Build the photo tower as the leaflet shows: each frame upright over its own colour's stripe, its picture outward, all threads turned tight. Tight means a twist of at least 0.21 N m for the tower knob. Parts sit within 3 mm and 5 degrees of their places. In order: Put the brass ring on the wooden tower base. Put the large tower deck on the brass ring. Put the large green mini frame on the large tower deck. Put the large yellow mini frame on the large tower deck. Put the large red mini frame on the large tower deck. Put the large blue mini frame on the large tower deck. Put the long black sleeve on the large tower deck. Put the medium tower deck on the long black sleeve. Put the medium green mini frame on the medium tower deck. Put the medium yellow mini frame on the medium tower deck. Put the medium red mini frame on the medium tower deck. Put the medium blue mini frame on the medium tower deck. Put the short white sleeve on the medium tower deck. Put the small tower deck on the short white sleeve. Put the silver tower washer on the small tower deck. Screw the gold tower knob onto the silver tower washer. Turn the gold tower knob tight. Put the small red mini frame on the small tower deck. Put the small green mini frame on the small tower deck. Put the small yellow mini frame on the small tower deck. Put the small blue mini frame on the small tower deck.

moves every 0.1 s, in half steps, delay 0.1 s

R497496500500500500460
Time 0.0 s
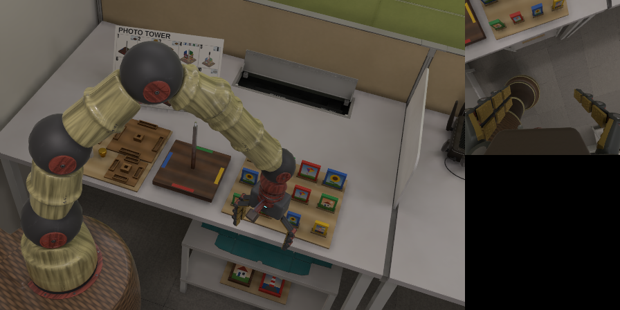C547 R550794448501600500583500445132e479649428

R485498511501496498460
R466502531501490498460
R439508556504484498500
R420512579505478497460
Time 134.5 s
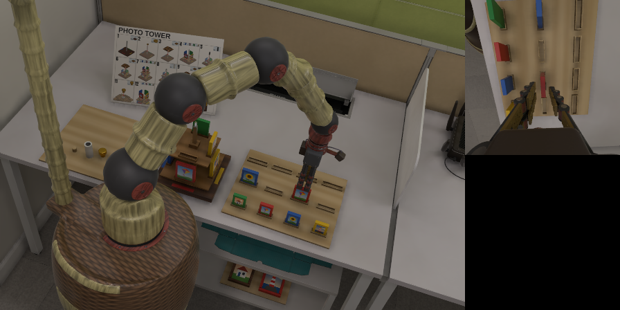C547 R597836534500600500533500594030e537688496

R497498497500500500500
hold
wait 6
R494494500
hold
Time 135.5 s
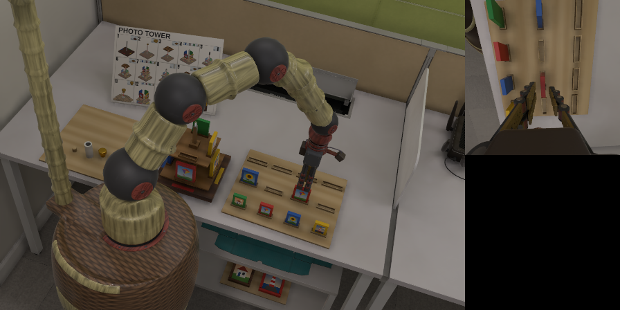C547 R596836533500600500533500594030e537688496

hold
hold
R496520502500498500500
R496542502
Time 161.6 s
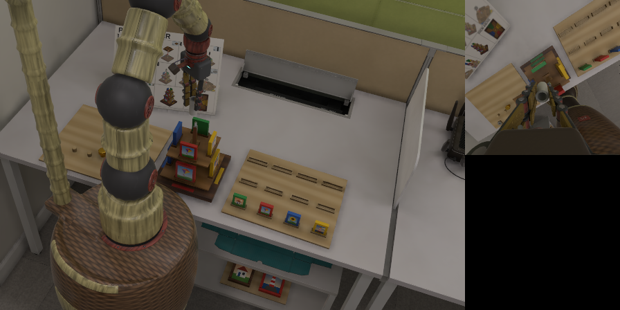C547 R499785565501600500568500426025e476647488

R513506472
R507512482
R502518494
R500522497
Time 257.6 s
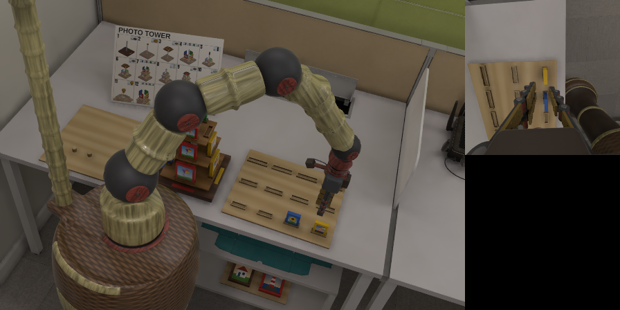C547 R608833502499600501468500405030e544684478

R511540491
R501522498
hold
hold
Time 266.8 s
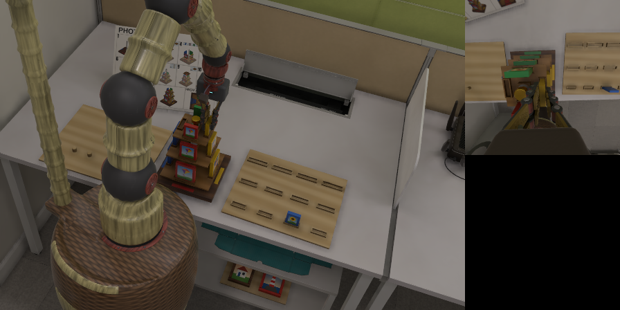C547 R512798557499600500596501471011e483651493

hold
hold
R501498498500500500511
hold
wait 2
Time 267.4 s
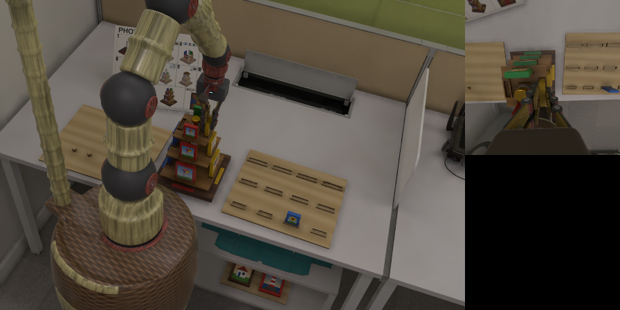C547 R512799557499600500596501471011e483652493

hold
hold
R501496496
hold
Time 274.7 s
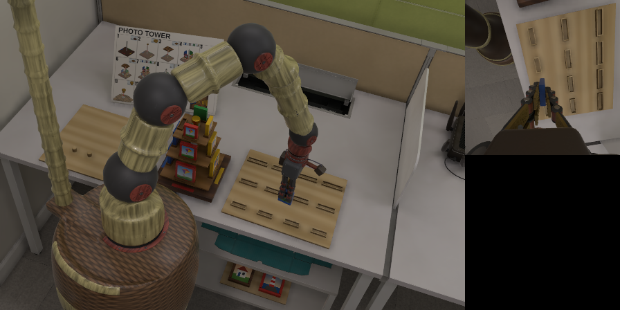C547 R574824516501600500552500586011e522668485

R408412550500542503500
R408412550500542503500
R408412550500540503500
R408412550500540503500
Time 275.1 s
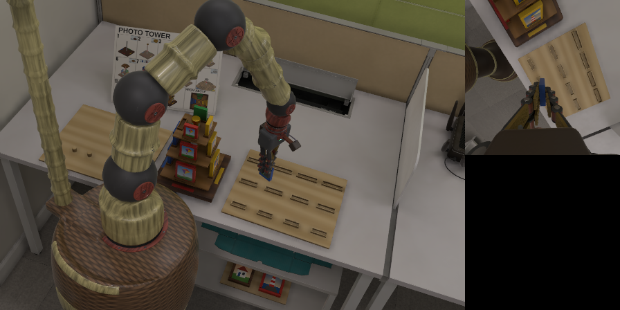C547 R555807526501600500574500568011e505656484

R409412552500540503500
R409414552500542503500
R409414552500542503500
R411412550500540503500
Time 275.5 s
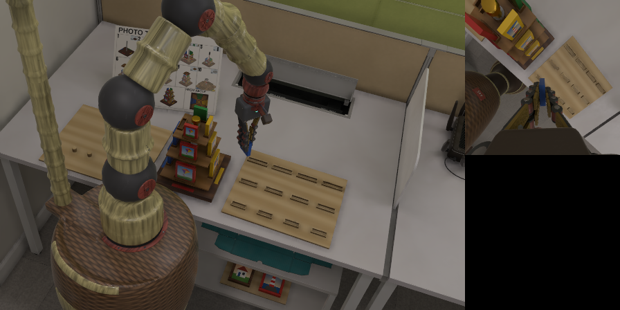C547 R537790537501600500590499544011e489647479

R409414552500540503500
R408418553500542503500
R400438557500546503500
R393460559502548501500
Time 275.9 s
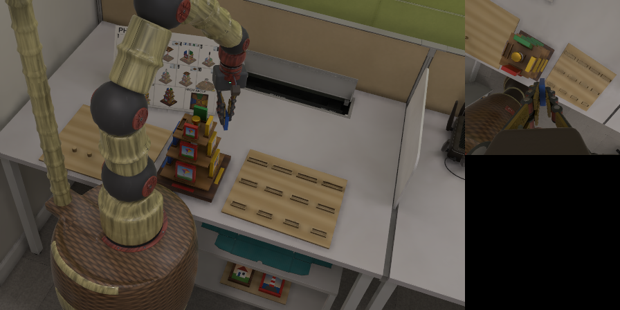C547 R518775548501600500599499516011e478642475

R387482562502550501500
R389496563502550501500
R403520557500544503500
R421544544500536503500
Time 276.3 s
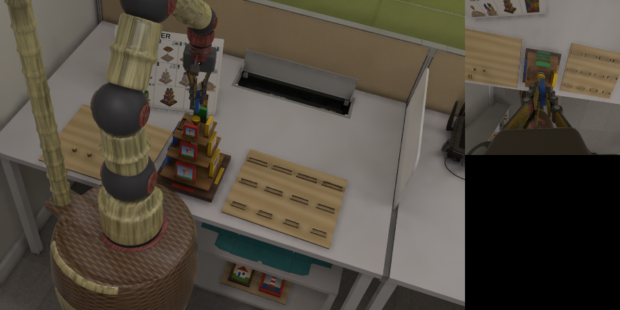C547 R497774561501600500599499483011e473642480

R452562525502524504500
R477564509503512503500
R493554499
R497538497
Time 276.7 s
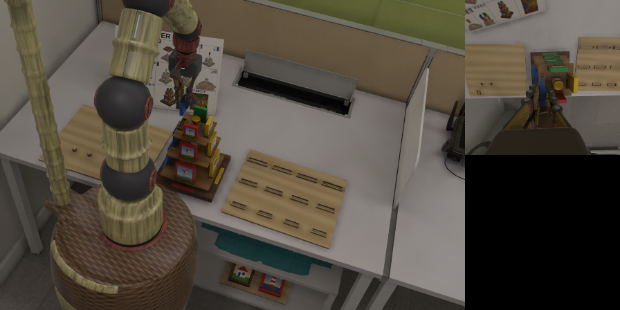C547 R490787565500600500596500472011e473647488

R498520499
hold
R500498497
hold
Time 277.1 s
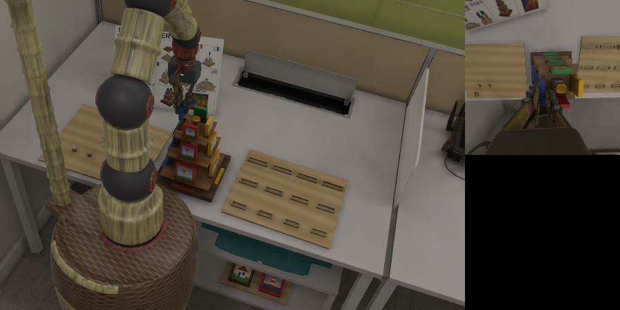C547 R490790565500600500596500472011e473648490

hold
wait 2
R504498495
hold
hold
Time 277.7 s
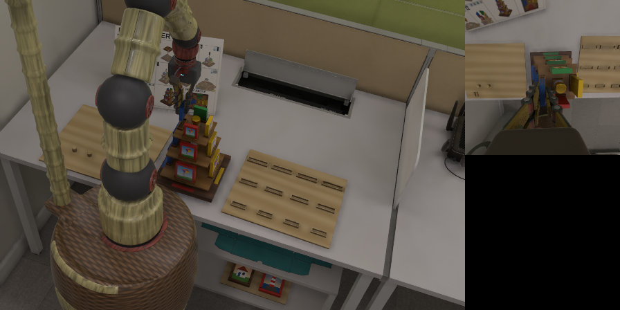C547 R490790565500600500596500472011e473648490

hold
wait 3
R498510496500502500500
R498522493499502502500
R498526493
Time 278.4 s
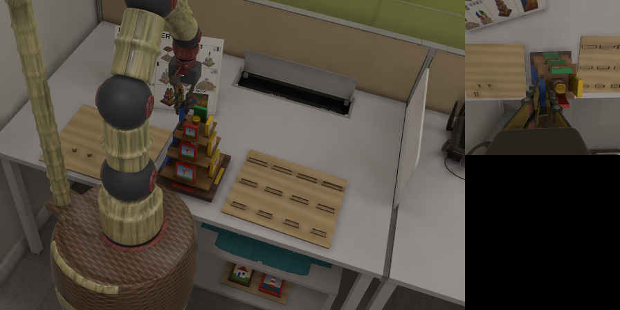C547 R490791564500600500596500471011e473649492

R500518497
R500516497
R501514496
R501514496
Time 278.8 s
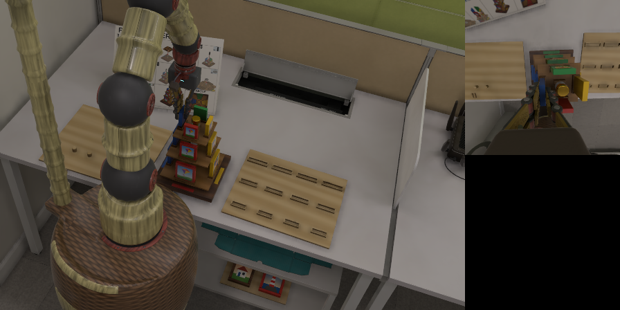C547 R490796564499600499596501471011e474650494

R500510497
R500506497
hold
hold
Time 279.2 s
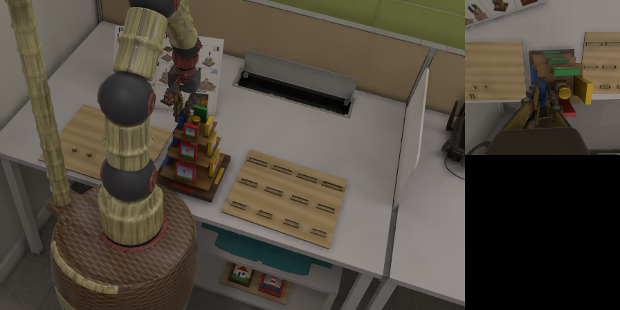C547 R490798564499600500596501471011e474651495

R501498496500500500511
hold
hold
hold
hold
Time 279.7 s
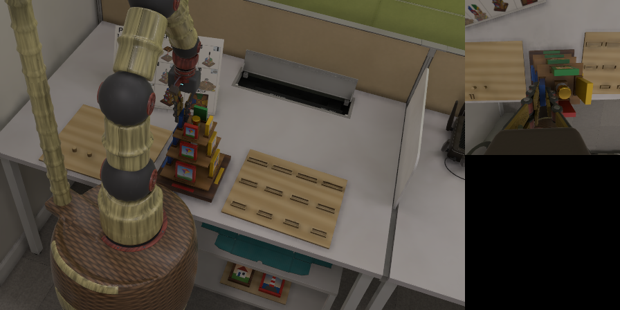C547 R490798564499600500596501471013e474651495

hold
hold
hold
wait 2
R500472497
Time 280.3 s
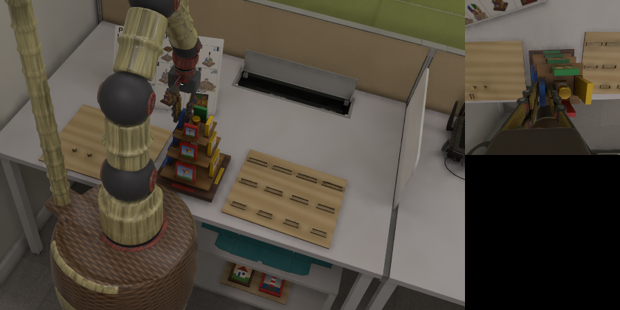C547 R490798564499600499596501471022e474651495

R500448497500500500540
R504424495500500500540
R507416488500500500540
R513410482500500500540
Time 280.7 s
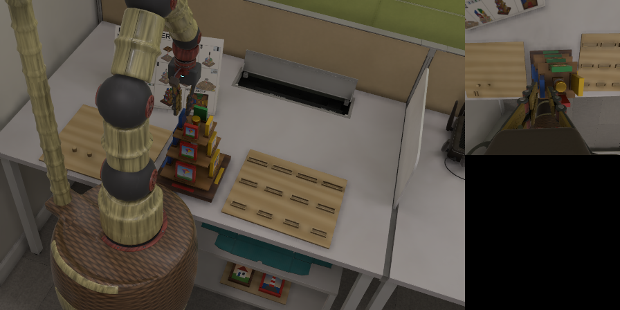C547 R490786563499600500596501471022e473646487

R515412476500500500540
R515422479500502500540
R513434482499502502540
R512450486499500502540
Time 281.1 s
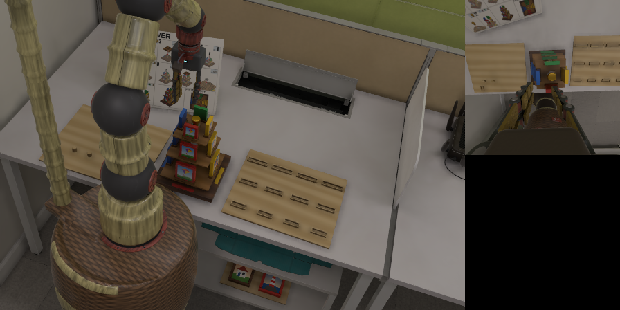C547 R493770559499600500596501471052e471641476

R509464489498500499540
R505480491498500499540
R501490496500500500540
hold
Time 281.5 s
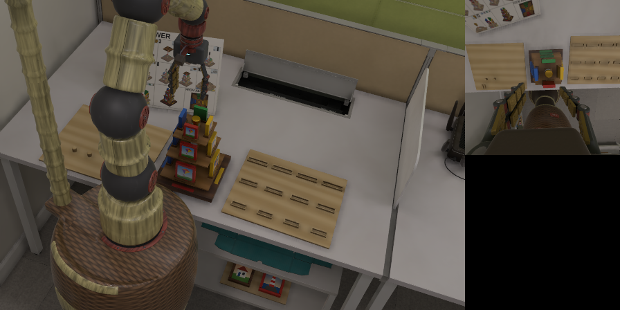C547 R494766558499600500596501471088e470640473

hold
R501498496
hold
hold
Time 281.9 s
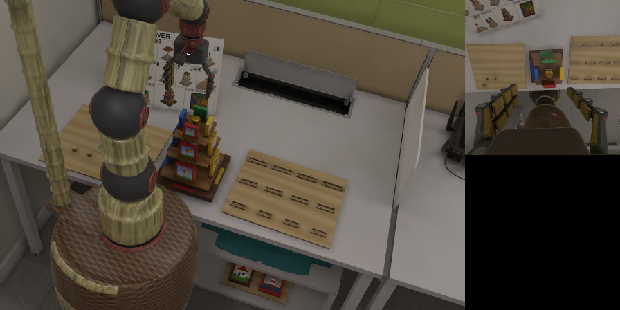C547 R494766558499600500596501471110e471640473

R500498494
hold
hold
hold
hold
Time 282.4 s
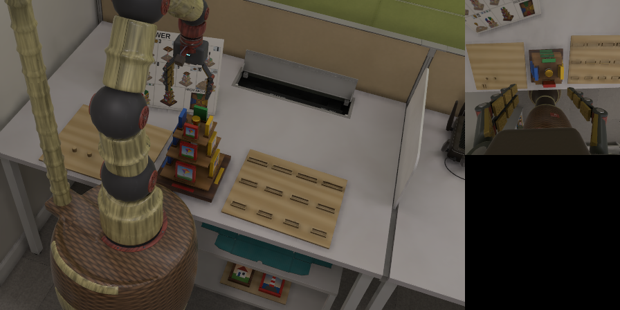C547 R494766558499600500596501471110e470640473

hold
hold
hold
hold
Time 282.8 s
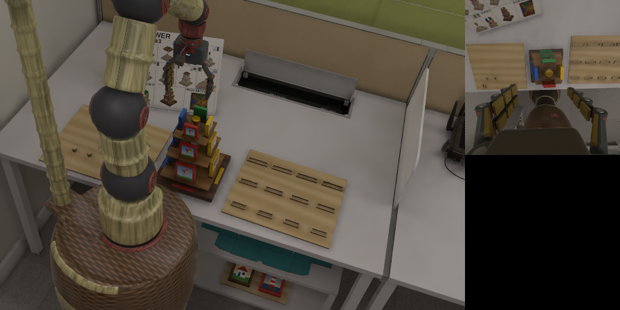C547 R494766558499600500596501471110e470640473

hold
hold
hold
hold
